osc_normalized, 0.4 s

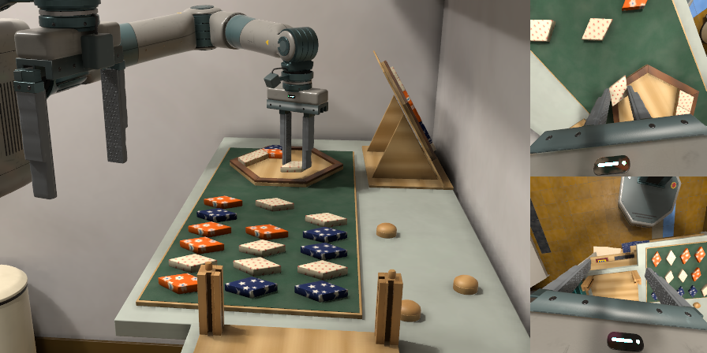R 474 -217 263, 0 0 -100, 0 100 0, 128. L 503 492 68, 1 0 -100, -98 19 -1, 40. Base. Camera 940 -812 500, -35 88 -32, 93 37 0

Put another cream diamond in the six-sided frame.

[-0.002, 0.001, 0.001, 0.000, 0.000, 0.000, -1.00, -0.239, 0.125, 0.000, -0.004, -0.001, 0.437, 0.53, 0.000, 0.000, 0.000]
